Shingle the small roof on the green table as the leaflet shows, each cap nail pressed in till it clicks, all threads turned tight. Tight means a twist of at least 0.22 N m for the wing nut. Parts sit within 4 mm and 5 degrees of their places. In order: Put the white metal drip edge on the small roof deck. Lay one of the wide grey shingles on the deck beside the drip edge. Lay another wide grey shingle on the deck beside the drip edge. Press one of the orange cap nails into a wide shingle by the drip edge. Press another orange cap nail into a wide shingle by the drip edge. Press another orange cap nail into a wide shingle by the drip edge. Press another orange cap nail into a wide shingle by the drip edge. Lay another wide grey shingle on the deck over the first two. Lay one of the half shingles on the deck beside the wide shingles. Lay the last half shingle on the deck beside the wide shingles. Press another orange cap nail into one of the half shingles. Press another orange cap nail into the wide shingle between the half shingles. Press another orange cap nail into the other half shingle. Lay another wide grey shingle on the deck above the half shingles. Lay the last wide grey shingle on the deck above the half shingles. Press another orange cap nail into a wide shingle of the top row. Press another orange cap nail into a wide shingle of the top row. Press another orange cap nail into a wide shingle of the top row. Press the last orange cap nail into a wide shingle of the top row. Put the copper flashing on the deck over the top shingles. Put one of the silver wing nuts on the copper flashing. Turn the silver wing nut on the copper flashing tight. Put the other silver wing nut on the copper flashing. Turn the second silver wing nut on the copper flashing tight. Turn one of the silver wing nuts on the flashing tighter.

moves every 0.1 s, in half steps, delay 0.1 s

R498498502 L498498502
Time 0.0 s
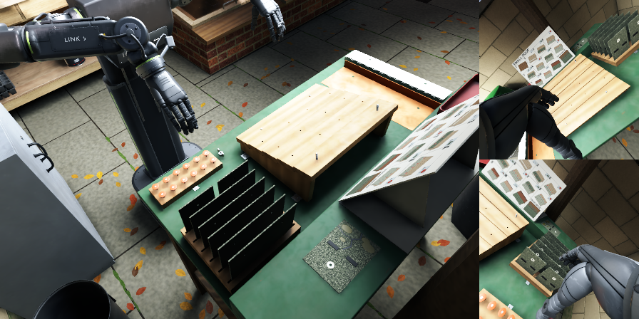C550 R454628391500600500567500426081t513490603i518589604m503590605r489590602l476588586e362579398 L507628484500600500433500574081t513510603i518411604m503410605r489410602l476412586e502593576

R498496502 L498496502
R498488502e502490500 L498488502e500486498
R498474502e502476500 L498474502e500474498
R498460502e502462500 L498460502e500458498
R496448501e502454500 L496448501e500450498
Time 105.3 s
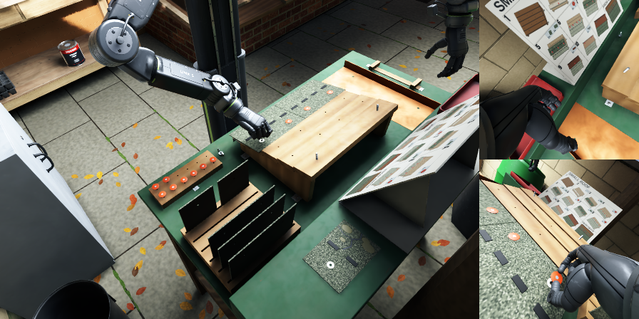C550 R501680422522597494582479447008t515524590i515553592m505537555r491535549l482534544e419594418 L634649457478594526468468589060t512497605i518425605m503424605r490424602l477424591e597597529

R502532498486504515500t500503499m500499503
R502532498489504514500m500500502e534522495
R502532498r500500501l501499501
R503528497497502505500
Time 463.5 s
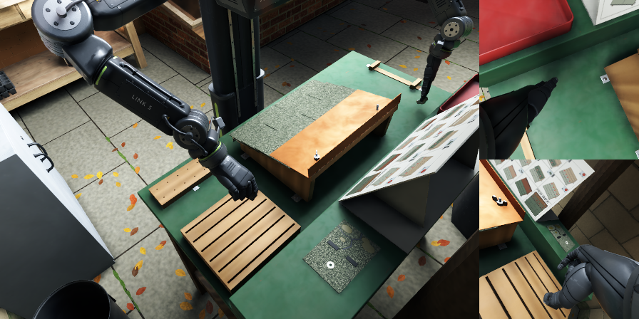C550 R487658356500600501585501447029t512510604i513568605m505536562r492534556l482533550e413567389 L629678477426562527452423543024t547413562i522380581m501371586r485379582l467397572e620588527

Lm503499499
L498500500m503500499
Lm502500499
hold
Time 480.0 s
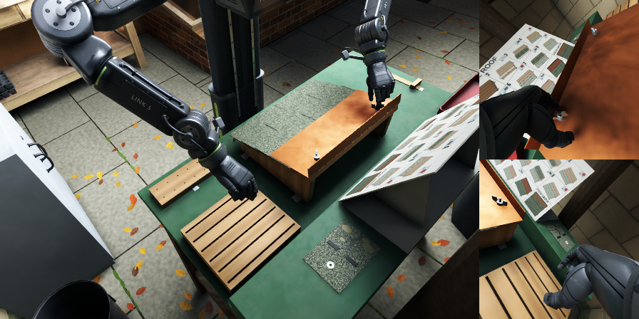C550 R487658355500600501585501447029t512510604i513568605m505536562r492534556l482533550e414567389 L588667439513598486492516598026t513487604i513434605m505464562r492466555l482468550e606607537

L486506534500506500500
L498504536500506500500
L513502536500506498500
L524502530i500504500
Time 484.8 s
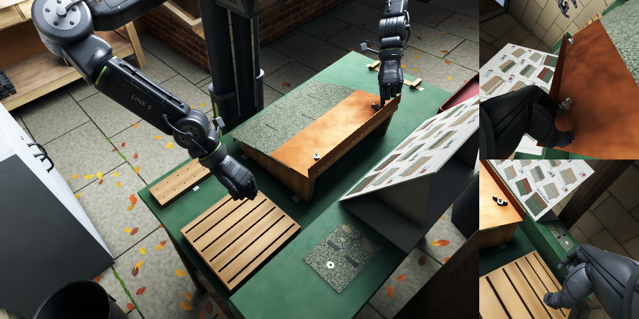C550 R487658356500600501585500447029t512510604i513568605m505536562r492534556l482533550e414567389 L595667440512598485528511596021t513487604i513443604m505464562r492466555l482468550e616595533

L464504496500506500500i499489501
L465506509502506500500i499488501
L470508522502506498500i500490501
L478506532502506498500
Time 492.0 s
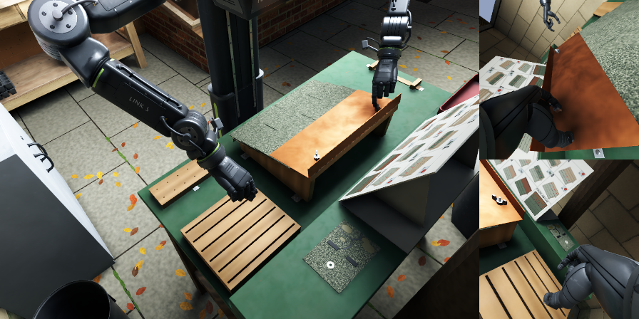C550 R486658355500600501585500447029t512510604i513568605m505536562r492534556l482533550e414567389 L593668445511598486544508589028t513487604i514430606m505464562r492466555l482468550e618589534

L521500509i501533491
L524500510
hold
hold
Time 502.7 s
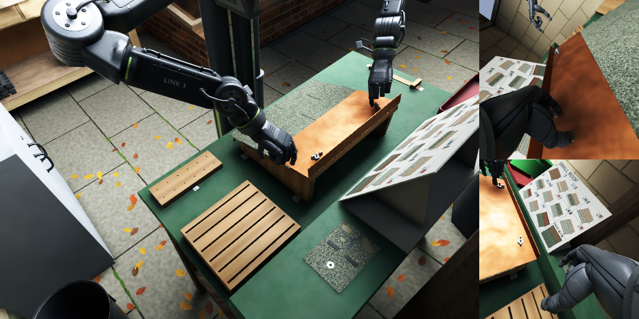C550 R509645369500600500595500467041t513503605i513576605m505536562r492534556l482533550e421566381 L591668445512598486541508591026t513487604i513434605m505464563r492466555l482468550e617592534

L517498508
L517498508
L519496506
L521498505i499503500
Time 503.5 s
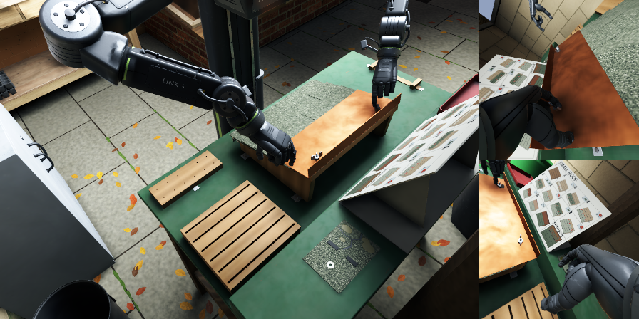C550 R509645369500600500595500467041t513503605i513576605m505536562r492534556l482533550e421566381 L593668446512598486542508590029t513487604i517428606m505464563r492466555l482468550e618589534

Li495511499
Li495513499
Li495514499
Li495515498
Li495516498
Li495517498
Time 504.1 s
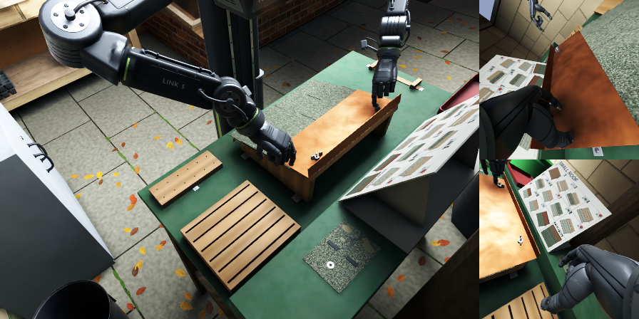C550 R509645369500600500595500467041t513503605i513576605m505536562r492534556l482533550e421566381 L593668446512598486542508590028t513487604i516429606m505464563r492466555l482468550e618589534

R506498501 Li495517498
Li496518497
Li496518497
R506500501 Li496519497
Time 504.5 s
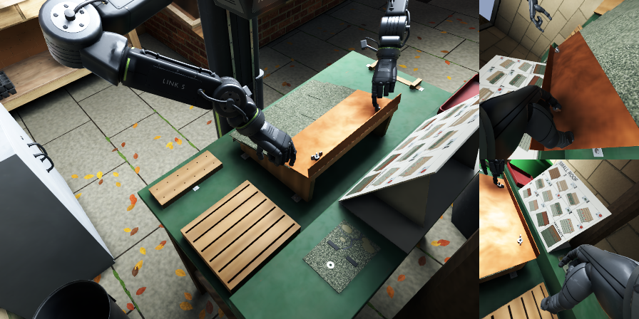C550 R509645369500600500595500467041t513503605i513576605m505536562r492534556l482533550e422566381 L593668446512598486543508590027t513487604i515431606m505464563r492466555l482468550e618589534

hold
Li496519496
Li497520496
hold
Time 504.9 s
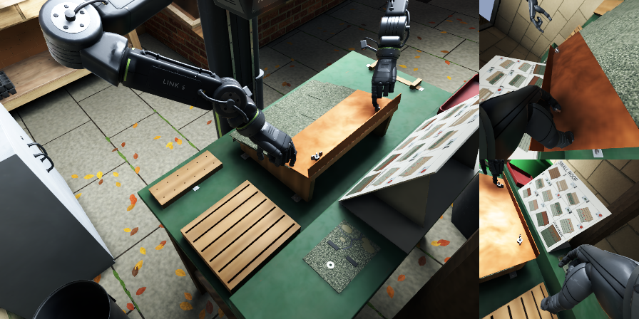C550 R509646369500600500595500467041t513503605i513576605m505536562r492534556l482533550e422566381 L593668445512598486543508590027t513487604i513432606m505464563r492466555l482468550e618589534

L518498504i497521496
L520498502
L524496501
L529496500i499521495
Li499521495
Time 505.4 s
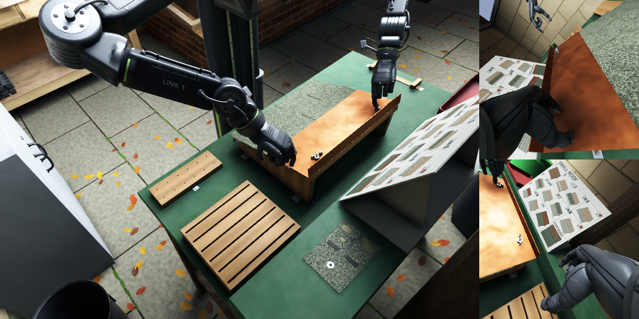C550 R509646369500600500595500467041t513503605i513576605m505536562r492534556l482533550e422566381 L593668445511598486543508590026t513487604i513433606m505464563r492466555l482468550e618589533

Li499522495
hold
hold
L524496501
L520498502
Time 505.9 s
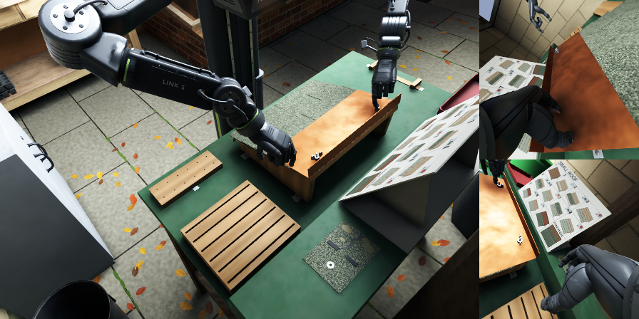C550 R509645369500600500595500467041t513503605i513576605m505536562r492534556l482533550e422566381 L593668445511598486543508590026t513487604i513433605m505464563r492466555l482468550e618589533

L512498501i499523494
L504498501
L498494502
L493486503
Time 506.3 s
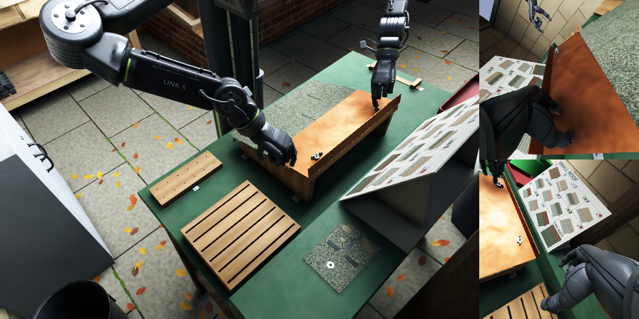C550 R509646369500600500595500468041t513503605i513576605m505536562r492534556l482533550e422566381 L592668445512598486543508590024t513487604i512438605m505464563r492466555l482468550e618590533

L490470508
L491452512t500501500i499510497
L496442518500492502500t500507500i496485503
L507440522501486504500t500510500i497474504
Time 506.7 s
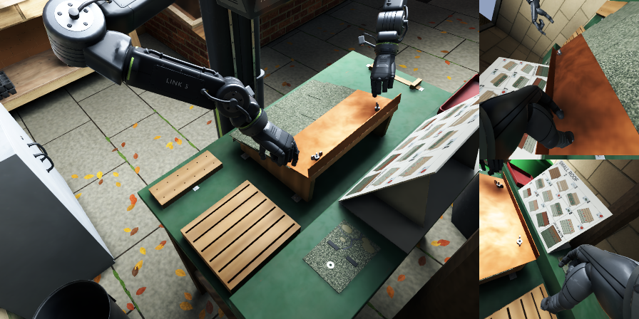C550 R510645369500600500595500468041t513503605i513576605m505536562r492534556l482533550e422566381 L591662446512598486540508591019t513489604i514450602m505464563r492466555l482468550e617588536

L526446528503476507500i498475503
L543456536506466510500i500485501
L554464541508460510500
L560468544508456512500i501498500
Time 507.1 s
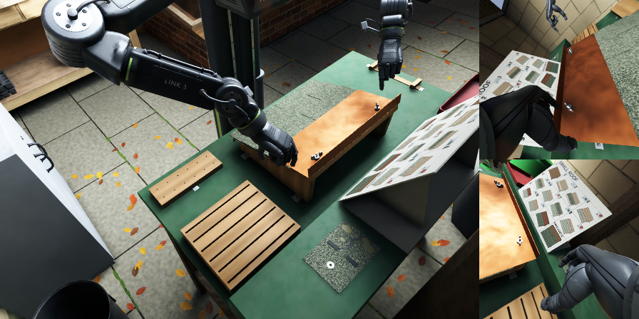C550 R510646369500600500595500467041t513503605i513576605m505536562r492534556l482533550e422566381 L597654452510599491524507597040t513497604i512425605m505464563r492466555l482468550e616581543

L562470545508456512500
L562470545508456512500
L560470544508456512500
L556472541506460510500
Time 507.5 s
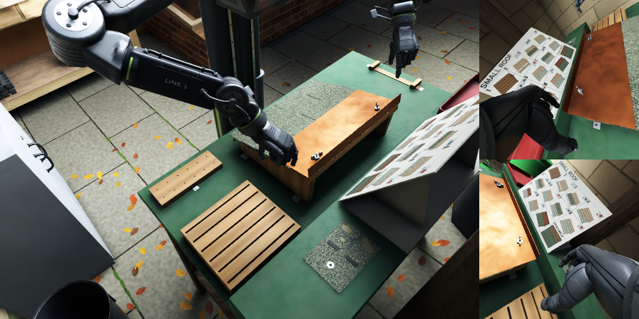C550 R510646369500600500595500467041t513503605i513576605m505536562r492534556l482533550e422566381 L608648460503600498494503600041t513497604i512425605m505464563r492466555l482468550e614573550

L546478533505468507500
L534484524503476505500
L517490514
hold
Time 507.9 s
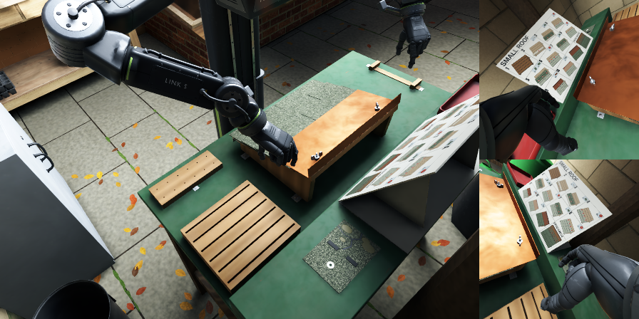C550 R510646369500600500595500467041t513503605i513576605m505536562r492534556l482533550e422566381 L614646464500600500482501598041t513497604i512425605m505464563r492466555l482468550e613568553

hold
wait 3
L502500502
hold
L502500502
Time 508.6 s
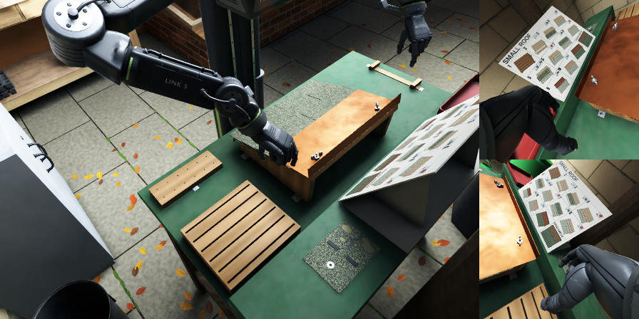C550 R510646369500600500595500467041t513503605i513576605m505536562r492534556l482533550e422566381 L614645464500600500481500598041t513497604i512425605m505464563r492466555l482468550e613568554

hold
hold
hold
hold
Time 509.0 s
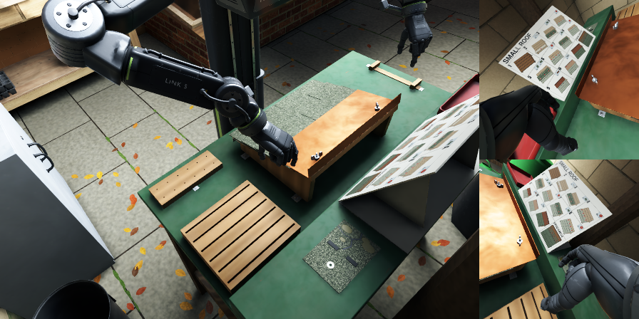C550 R510646369500600500595500467041t513503605i513576605m505536562r492534556l482533550e422566381 L614646464500600500481500598041t513497604i512425605m505464563r492466555l482468550e613568554

hold
hold
hold
hold
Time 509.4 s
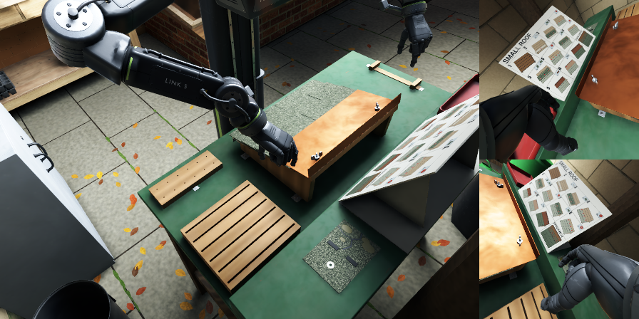C550 R510646369500600500595500467041t513503605i513576605m505536562r492534556l482533550e422566381 L614646464500600500481500598041t513497604i512425605m505464563r492466555l482468550e613568554

done
